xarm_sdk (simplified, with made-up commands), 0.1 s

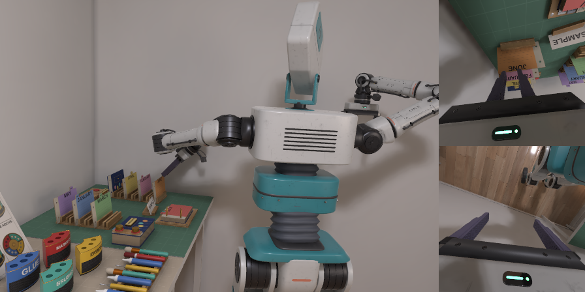R 286 -335 375, 0 0 -100, 0 100 0, 128. L 537 490 133, 17 65 -74, -97 25 0, 31. Base. Camera -1027 360 561, 98 -8 -17, -7 -100 6
right.set_servo_cartesian([285.6, -335.4, 374.9, -179.9, 0.0, 179.9])
right.set_gripper_position(850)
left.set_servo_cartesian([537.3, 489.5, 133.4, -179.9, 41.9, -104.4])
left.set_gripper_position(208)
base.move(0.0, 0.0, 0.0)

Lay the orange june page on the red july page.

right.set_servo_cartesian([285.4, -335.4, 374.9, -180.0, 0.0, 179.9])
left.set_servo_cartesian([563.8, 490.0, 142.2, -179.8, 49.7, -104.8])
